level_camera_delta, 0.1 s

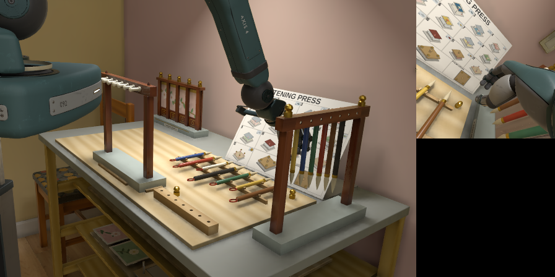R 248 316 995, 21 97 13, 81 -24 53, 26, tips 15 27 124, 24 68 125, 6 67 125. Base. Camera 462, 1 28 96, 100 -5 0

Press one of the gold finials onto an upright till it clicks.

R507547506490500517501t500499500i501500500m500500500 B500500500
